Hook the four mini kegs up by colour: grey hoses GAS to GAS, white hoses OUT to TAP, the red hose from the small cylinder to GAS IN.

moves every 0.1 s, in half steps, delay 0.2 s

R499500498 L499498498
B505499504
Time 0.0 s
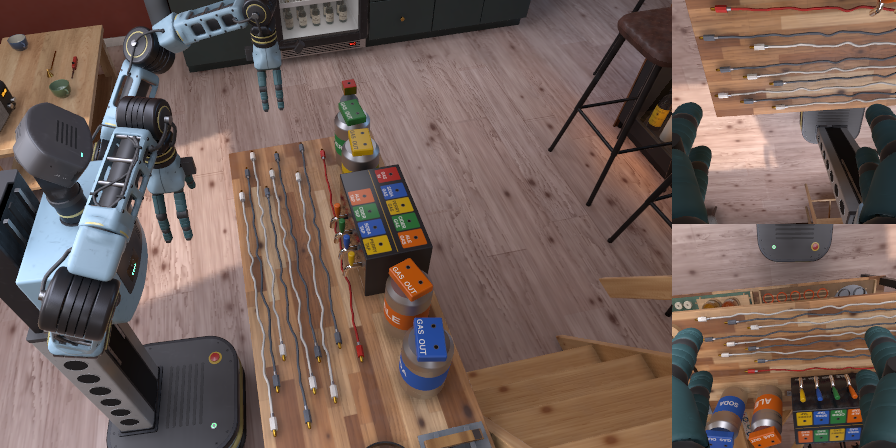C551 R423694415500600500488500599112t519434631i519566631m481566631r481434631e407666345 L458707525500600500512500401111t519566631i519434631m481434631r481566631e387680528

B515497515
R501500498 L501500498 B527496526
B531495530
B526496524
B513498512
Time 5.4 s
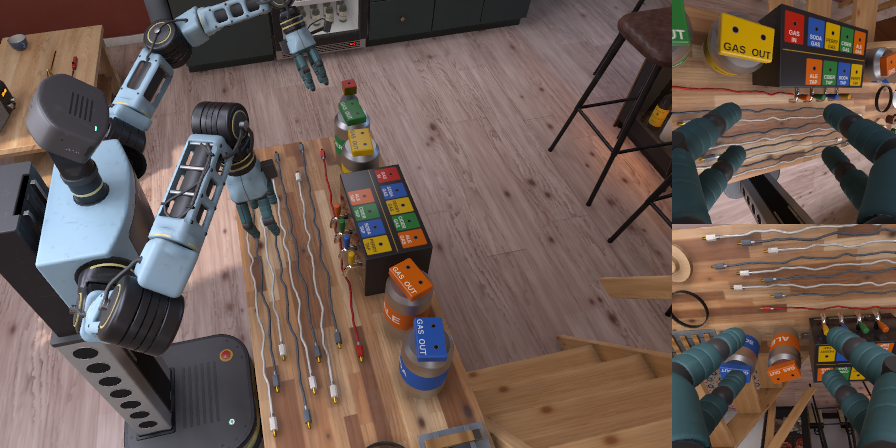C551 R468690403519598499487503599053t519467631i519537631m481537631r481463631e432663336 L488709534539580454519444419054t519534631i519463632m481463632r481537632e394685542

R599570417483512476500t500504500i500494500m500494500r500506500 L582476585438434452500t500495499i500506499m500506499r500494499
R590568423483514476500i500498499m500498499r500502499 L571470599438430454500t500498499
R578566431482514478500t500508498i500491497m500491497r500509497 L558466612437430458500t500493498i500508497m500508497r500492497
R568562437482514478500t500501500i500498500m500498500r500502500 L546466620436428462500t500500501i500501500m500501500r500499500
R561558445482512480500t500505498i500492498m500492498r500508498 L530468629436428466500t500494498i500511497m500511497r500489497
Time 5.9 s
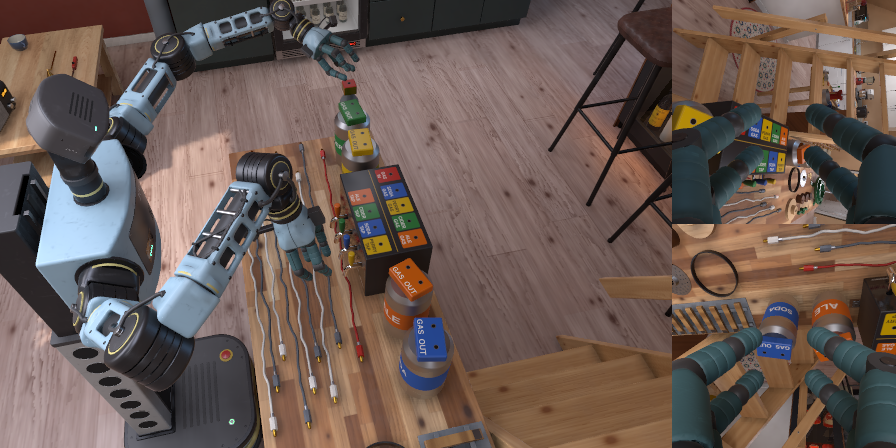C551 R491704386533593487497515599030t519478631i519524631m481524631r481476631e434671328 L508706548580538453519410460030t519522631i519476631m481476631r481524631e393696546

R555556452484514480500t500497501i500502501m500502501r500498501 L519470633435428468500t500502501i500499501m500499501r500501501
R547554461486514481500i500502501m500502501r500498501 L505476634433430470500
R541550472488514479500 L492484633430430473500
R532548482492514480500 L481496629428432475500
R526544491494514480500 L472504625425432476500
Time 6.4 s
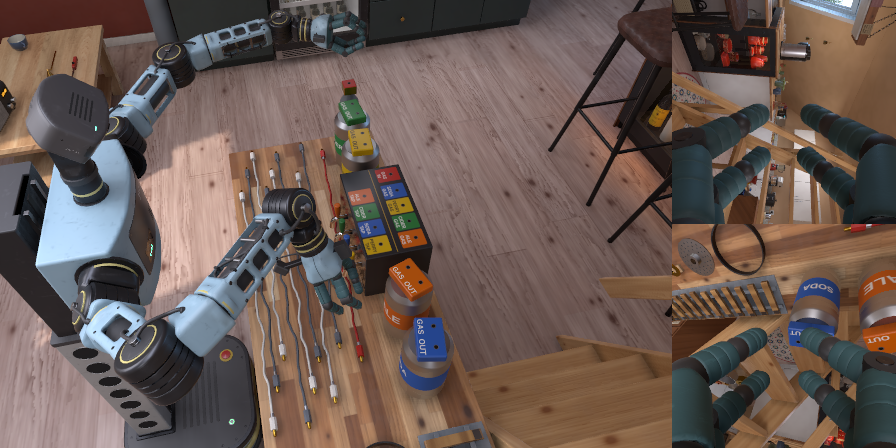C551 R504716375544586473510526596024t519480631i519520631m481520631r481480631e437676326 L516699575599502489503401510023t519520631i519481630m481481630r481519630e391704548

R520544502498514481500 L463516617423434476500
R516544512502514482500e514504511 L455526607421436477500e500536502
R508544522508516483500e518502520 L448542593419438479500
R502544529513518484500 L444554580416440480500
R494546538517518487500 L439566565416442482500
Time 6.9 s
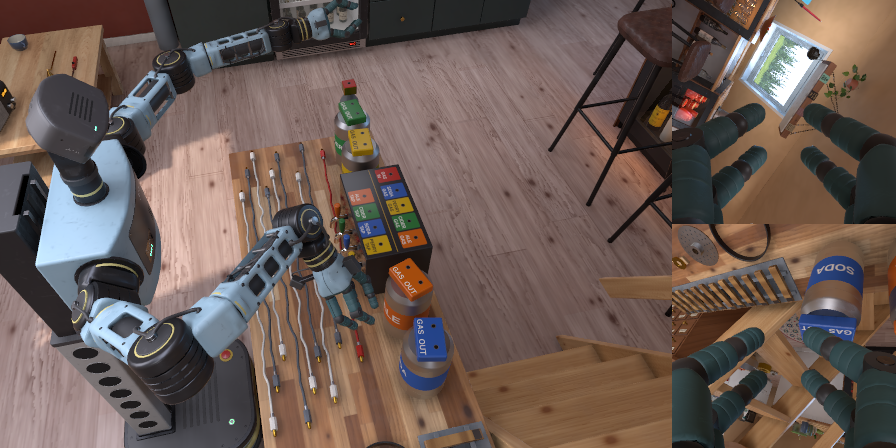C551 R510726373551578465523527594026t519479631i519521631m481521631r481479631e440678328 L510700601593493537473419553026t519521631i519479631m481479631r481521631e390710549

R489548541521520488500 L436574550416442482500
R484552546526522491500 L434586531415444484500
R480554549530524494500 L434594513415446486500
R473558552533526499500 L434602492414446490500
R468562553536530502500 L434608476416448492500
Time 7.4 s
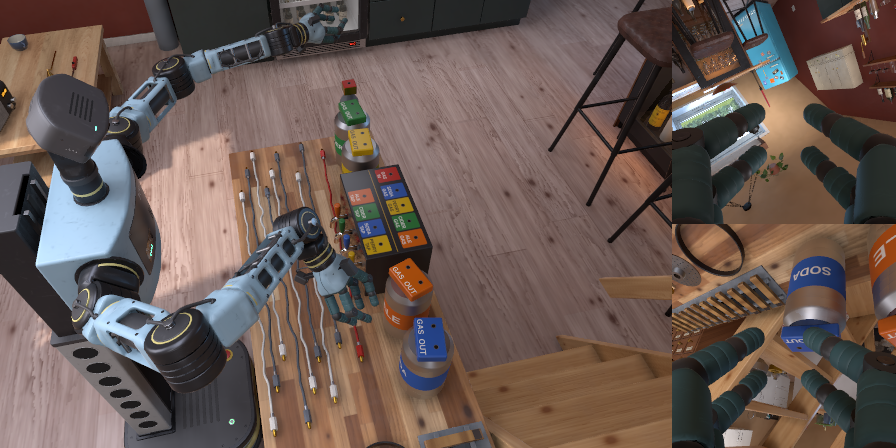C551 R510735381554577467538513592026t519479631i519521631m481521631r481479631e444679333 L498714616571514569439463570026t519521631i519479631m481479631r481521631e388714549

R467566552538532506500e524520521 L435612460417448497500
R467572550539536508500e523522519 L436616446418450499500
R468576546540538513500e523526519 L441620432418450501500
R468580544539542516500 L445622421419452505500
R469584540539544520500 L450624410420454510500
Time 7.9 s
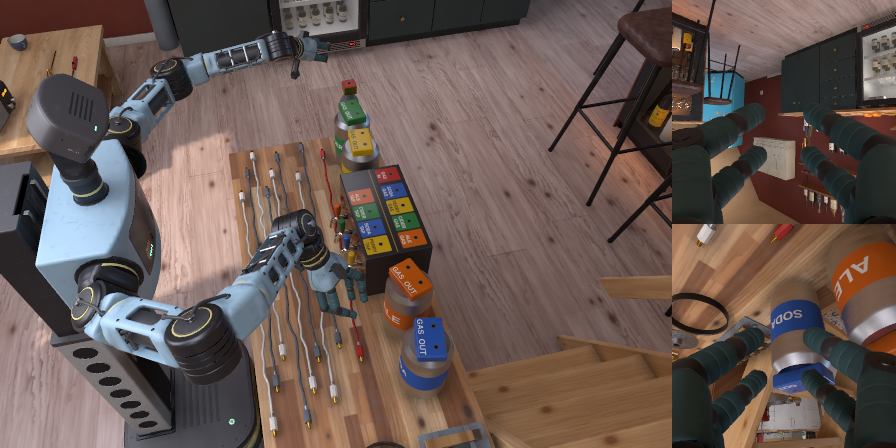C551 R504748392547585475556493582026t519479631i519521631m481521631r481479631e449683337 L485737612547553571415504553026t519521631i519479631m481479631r481521631e386716549

R474590537538548524500 L453624402424456513500e520516494
R478596534537550526500 L459626395425458515500e524514493
R481600531535552530500 L463624392427460517500e529520490
R486600528530550531500 L469618393432462521500
R489596522524548530500 L474608399438466522500
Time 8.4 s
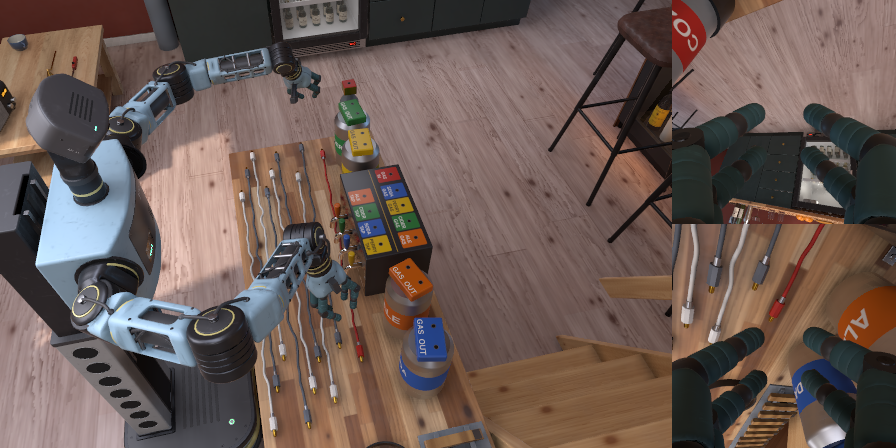C551 R498766401528595487581484556026t519479631i519521631m481521631r481479631e454691341 L474764595524587544403518516026t519521631i519479631m481479631r481521631e387719549

R492584517519542526500 L480592410446474521500
R493572513515536524500 L485574425456480517500
R494550507510526519500 L489552447468486514500
R495534503508518512500e506518511 L493532464480490508500
Re504508509 L494516480489494506500
